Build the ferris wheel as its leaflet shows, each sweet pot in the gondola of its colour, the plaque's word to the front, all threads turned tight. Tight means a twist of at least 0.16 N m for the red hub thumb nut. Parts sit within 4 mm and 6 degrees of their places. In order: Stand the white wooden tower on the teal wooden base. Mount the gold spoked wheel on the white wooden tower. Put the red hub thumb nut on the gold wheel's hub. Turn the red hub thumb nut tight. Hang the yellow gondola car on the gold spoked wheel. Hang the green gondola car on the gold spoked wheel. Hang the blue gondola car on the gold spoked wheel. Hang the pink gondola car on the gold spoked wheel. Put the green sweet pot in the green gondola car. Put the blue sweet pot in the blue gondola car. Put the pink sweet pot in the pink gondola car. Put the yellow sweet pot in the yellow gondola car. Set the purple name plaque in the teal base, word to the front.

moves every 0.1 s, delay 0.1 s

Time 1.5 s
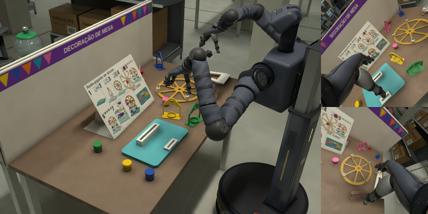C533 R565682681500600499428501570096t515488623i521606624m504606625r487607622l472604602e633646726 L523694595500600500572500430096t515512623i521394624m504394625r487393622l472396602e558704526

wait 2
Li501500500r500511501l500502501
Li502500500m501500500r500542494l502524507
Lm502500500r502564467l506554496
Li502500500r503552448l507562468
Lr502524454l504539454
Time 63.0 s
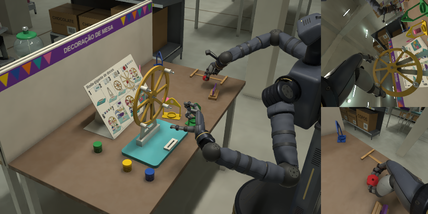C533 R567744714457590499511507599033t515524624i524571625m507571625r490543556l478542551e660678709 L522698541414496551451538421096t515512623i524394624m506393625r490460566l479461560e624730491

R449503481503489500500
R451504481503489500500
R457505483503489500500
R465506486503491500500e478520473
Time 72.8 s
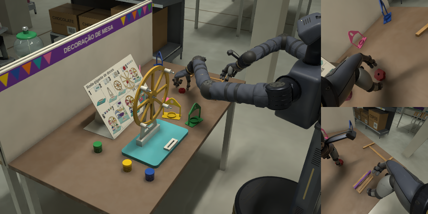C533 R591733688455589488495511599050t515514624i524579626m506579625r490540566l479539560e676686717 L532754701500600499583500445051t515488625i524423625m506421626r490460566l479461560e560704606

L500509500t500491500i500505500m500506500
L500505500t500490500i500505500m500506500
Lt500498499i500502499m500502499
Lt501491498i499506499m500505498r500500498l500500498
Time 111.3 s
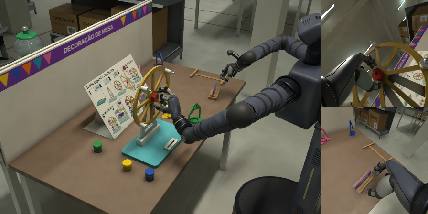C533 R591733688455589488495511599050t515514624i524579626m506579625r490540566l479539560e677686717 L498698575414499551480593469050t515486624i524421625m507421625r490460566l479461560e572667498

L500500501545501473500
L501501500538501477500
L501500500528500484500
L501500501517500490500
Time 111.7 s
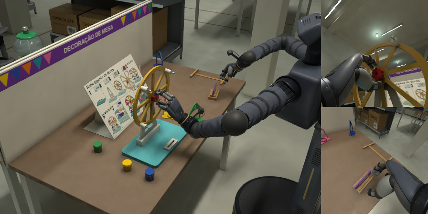C533 R591733688455589488495511599050t515514624i524579626m506579625r490540566l479539560e677686717 L498698575414498551515595528050t515486624i524421625m507421625r490460566l479461560e568676499

L500500501509500494500
L500500500504500497500
L500499500502500499500
hold
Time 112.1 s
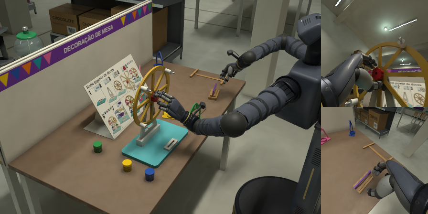C533 R591733688455589488495511599050t515514624i524579626m506579625r490540566l479539560e676686717 L498698575414498551522589540050t515486624i524421625m507421625r490460566l479461560e568678500

hold
Lt500499500i500501500m500501500
L499500501499500501500t500491500i500509500m500509500
L498500502498500502500t500488500i500512500m500512500
L497500502498500501500t500492500i500508500m500508500
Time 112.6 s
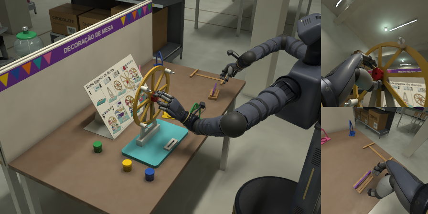C533 R591733688455589488495511599050t515514624i524579626m506579625r490540566l479539560e676686717 L498698575414498551521589540042t515482624i524425625m507425625r490460566l479461560e567678500

L498500501498500501500t500496499i499501499m500501499l500500499
Lt501489498i499503499m500503498r500499498l500500498
Lt501481495i499507498m499507497r500500497l500500497
L500500500499500501500r500500497l501500497
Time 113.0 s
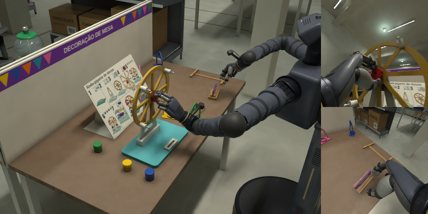C533 R591733688455589488495511599050t515514624i524579626m506579625r490540566l479539560e676686717 L497698576414498551520590538035t516478624i524429625m507428625r490460565l479461559e567679500

L500499500495499503500t501481495i499510498m499510497r500500497
L500499500480499512500r500500497l501499498
L500499500465499521500r500500497l500500498
L500499500457499526500r500500497l500500498
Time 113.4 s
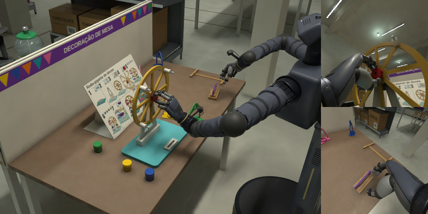C533 R591733688455589488495511599050t515514624i524579626m506579625r490540566l479539560e677686717 L497698576414498551509598519032t516477624i524429625m506429625r490460561l479460555e568678499

L500499500456499527500t500482495l500500498
L501499500456499526500r500499497l500499498
L501499500456499526500
L500500500456500526500
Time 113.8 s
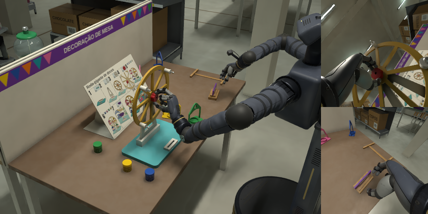C533 R591733688455589488495511599050t515514624i524579626m506579625r490540566l479539560e676686717 L497698576413498550472585455033t516477624i524429625m505430625r491460558l479460553e571668498

L500500500456500526500m501508498r499499499l500499499
L500500500456499526500
L501500500456499526500
L501500500456499526500r500499499l500499499
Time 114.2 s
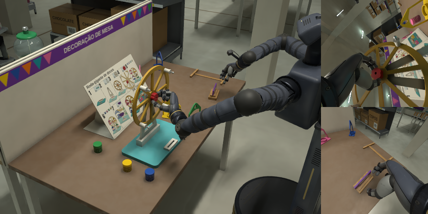C533 R591733688455589488495511599050t515514624i524579626m506579625r490540566l479539560e676686717 L497698576414497550450523416033t515477624i524429625m506429625r490459557l478459552e577654499

L500500501456499526500
L500500501456499525500e516464514
L500500500456499525500
L500500500456499526500
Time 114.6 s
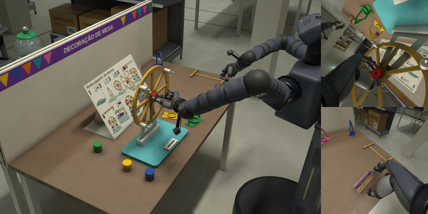C533 R591733688455589488495511599050t515514624i524579626m506579625r490540566l479539560e676686717 L497698576414497551458449425033t515478624i524430625m507430625r490458556l478458551e583638504

L500500501456498526500
L500501501456498525500
L501501500456499525500e500510491
L500501500456499526500e491512496
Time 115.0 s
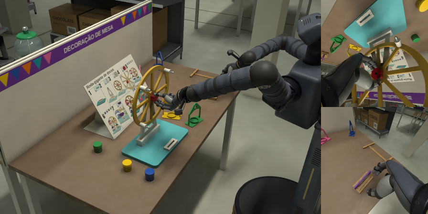C533 R591733688455589488495511599050t515514624i524579626m506579625r490540566l479539560e676686717 L497698576414498551488403477033t515478624i524430625m507430625r490458556l478458551e588631506

L499501500456498526500
L499500501456498526500e477499519
L500500501460498525500e474496526
L500500501476499516500
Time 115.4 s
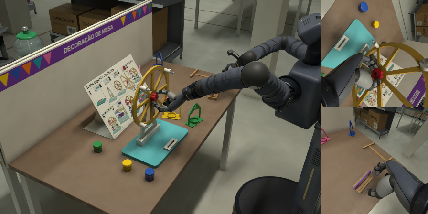C533 R591733688455589488495511599050t515514624i524579626m506579625r490540566l479539560e676686717 L497698576414499551526413541033t515478624i524430625m507430625r490458556l478458551e582634509

L500500500492500506500
hold
hold
Lt500481496r500499500
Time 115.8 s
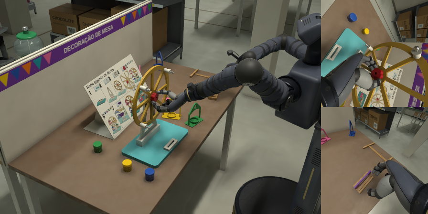C533 R591733688455589488495511599050t515514624i524579626m506579625r490540566l479539560e676686717 L497698576414498551534422553033t515478624i524430625m507430625r490458556l478458551e578633514

Lt500491498i499504499m500504499
Lt500501500i500499500m500499500r500501500
Lt500502500i500498500m500498500r500501500
Lt500503500i500497500m500497500
Lt500503500i500496500m500496500
Lt500506500i500494500m500493500r500501502l500501502
Lt500505500r500501506l500501503
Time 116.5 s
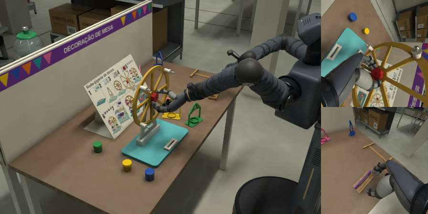C533 R591733688455589488495511599050t515514624i524579626m506579625r490540566l479539560e676686717 L497698576414498551534422553039t515481624i524427625m507427625r490458556l478458551e578633514

Li500496500l501502506
Ll500501504
Lr500500502l500500503
L501500500501500499500r500500502l500500502
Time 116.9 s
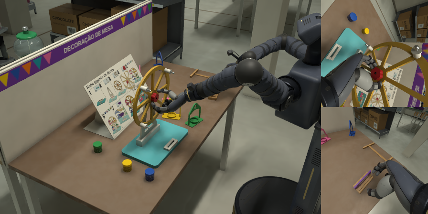C533 R591733688455589488495511599050t515514624i524579626m506579625r490540566l479539560e677686717 L497698576414498551534422553050t515486624i524421625m507421625r490459562l478460556e578633514

L502500499504500497500r500500502
L502500498515500490500r500500502
L502500498531500481500r500500502l500500501e521504477
L502500499542501475500r500500502e524503477
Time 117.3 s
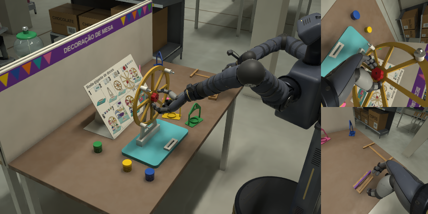C533 R591733688455589488495511599050t515514624i524579626m506579625r490540566l479539560e677686717 L497698575414499551528415545050t515486624i524421625m507421625r490459564l478460558e580633511

L502500499545501474500
L501500500545501473500l501501501
L499499500545501473500e507482513
L499498500544501474500
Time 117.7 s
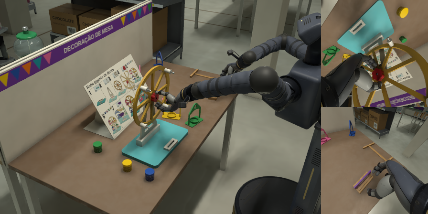C533 R591733687455589488495511599050t515514624i524579626m506579625r490540566l479539560e677686717 L498699575414498550491402482050t515486624i524421625m507421625r490460566l478460559e589634504

L500500500544502474500
L500500499545502474500e485519492
L500501499545502473500
L500501500545502473500
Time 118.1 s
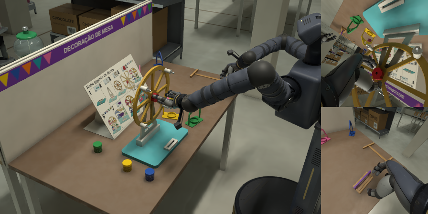C533 R591733688455588488495511599050t515514624i524579626m506579625r490540566l479539560e677686717 L498698575414498550459444428050t515486624i524421625m507421625r490460566l479461559e586634506

L500502501545501474500
L500502501544501474500
L500501500544501474500
L500501500545501474500
